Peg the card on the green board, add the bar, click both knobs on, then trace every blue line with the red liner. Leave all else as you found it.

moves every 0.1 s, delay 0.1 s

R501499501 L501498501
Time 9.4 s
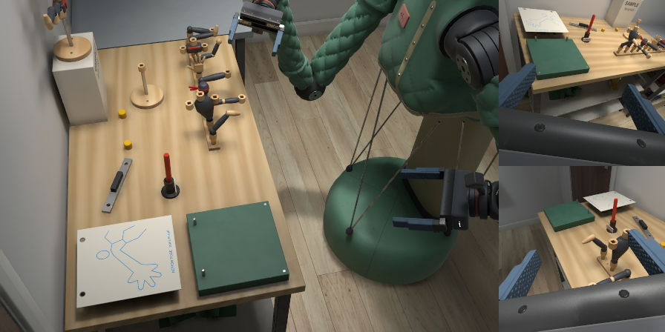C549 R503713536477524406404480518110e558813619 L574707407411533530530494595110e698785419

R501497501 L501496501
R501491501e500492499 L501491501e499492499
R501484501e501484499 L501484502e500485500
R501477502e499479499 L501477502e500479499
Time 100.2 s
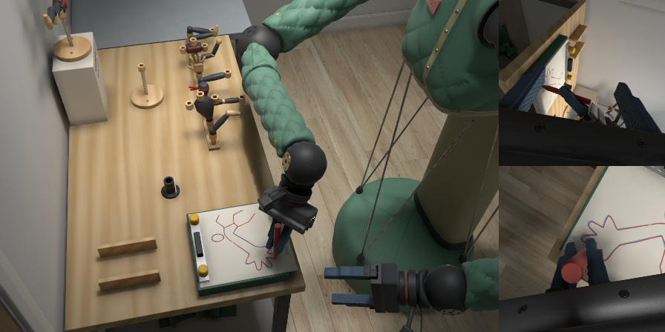C549 R514747401475590465419501559013e509716544 L539732371405526517474403505088e676624344

R489501502
R490501502
R493501502
R496500502
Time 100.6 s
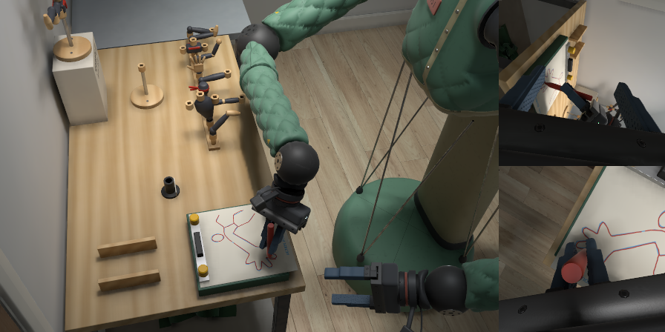C549 R510747402475590465419501559013e508716545 L539732371405526517474403505088e676624344

R498499501
R499497501
R499494502
R496493504
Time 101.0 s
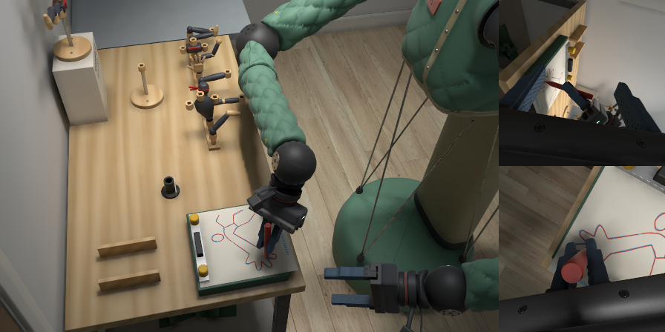C549 R509747402475590465419500559013e508715545 L539732371405526517474403505088e676624344

R491494507
R482496512
R475498516
R472499518
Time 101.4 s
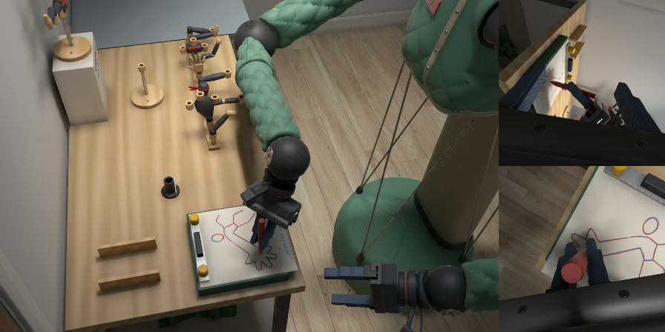C549 R504746404474590465419500559013e507714548 L539732371405526517474403505088e676624344

R473499517e497502512
R479500514
R487502509
R494502504
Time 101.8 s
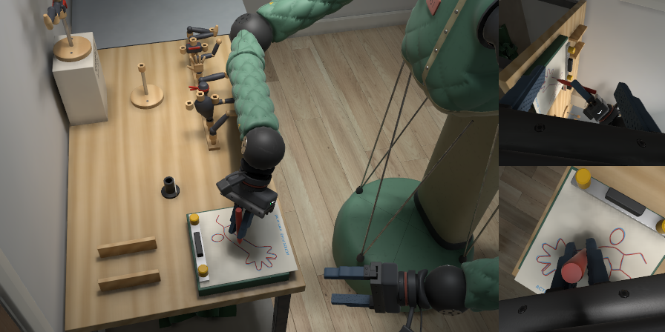C549 R493746411475590465419500559013e504714556 L539732371405526517474403505088e676624344

R498502502
R501501502
R501500502
R498501504
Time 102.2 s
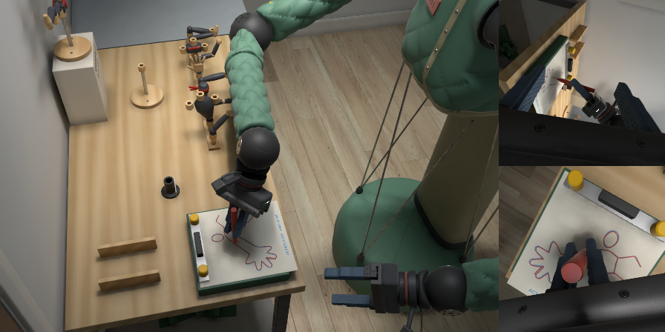C549 R491747412474590465419500559013e504714557 L539732371405526517474403505088e676624344

R496501506
R494501507
R494501506
R496500504
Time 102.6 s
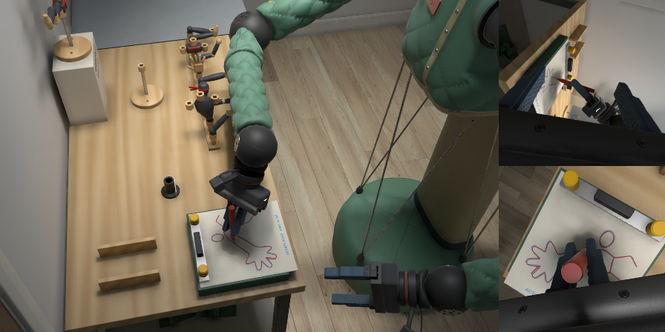C549 R490747414475590465419501559013e504714559 L539732371405526517474403505088e676624344

R499499502
R500497501
R501494502
R502493509
